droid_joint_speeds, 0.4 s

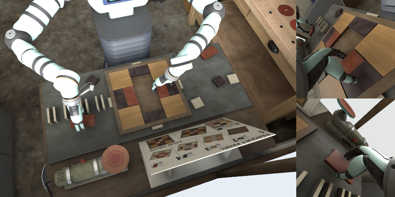R joints 63 63 -51 92 76 -85 78, 605 -309 78, -5 -2 -100, 98 -20 -5, 45, tips 13 10 105, 20 68 105, 5 68 106. L joints 80 43 -71 81 119 -79 -16, 527 80 44, -1 25 -97, 0 97 25, 66, tips 13 -1 105, 20 -79 105, 6 -80 105. Torso joints 236. Base. Camera 913 -139 861, -39 15 -91, 29 96 3

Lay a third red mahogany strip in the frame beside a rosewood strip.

[0.27, -0.30, -0.30, 0.45, 0.23, -0.62, 0.79, 0.62, 0.000, 0.000, 0.000, 0.000, 0.000, 0.000, 0.000, 0.000, 0.000, 0.11, 0.13, -0.04, 0.15, 0.10, -0.01, 0.12, 0.22, 0.000, 0.000, 0.000, 0.000, 0.000, 0.000, 0.000, 0.000, 0.000, 0.001, 0.000, 0.000, 0.000]
